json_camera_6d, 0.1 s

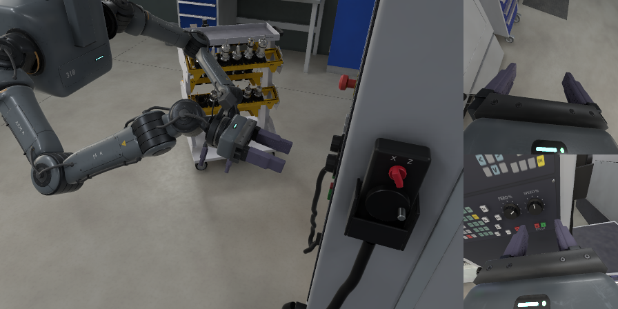R 100 2 734, 92 37 -14, -34 56 -76, 55. L -68 46 1398, -27 95 -15, -95 -24 21, 94. Camera 1855, 1 -80 -59
{"right": {"position": [0.100, 0.002, 0.734], "rotation": [0.205, -0.741, -0.640, -0.338, 0.560, -0.756], "gripper": 0.055}, "left": {"position": [-0.068, 0.046, 1.398], "rotation": [-0.166, -0.197, -0.966, -0.947, -0.241, 0.211], "gripper": 0.094}}

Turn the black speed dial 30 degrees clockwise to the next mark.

{"right": {"position": [0.120, -0.004, 0.724], "rotation": [0.179, -0.755, -0.631, -0.346, 0.552, -0.758], "gripper": 0.055}, "left": {"position": [-0.068, 0.045, 1.398], "rotation": [-0.166, -0.197, -0.966, -0.947, -0.242, 0.212], "gripper": 0.094}}
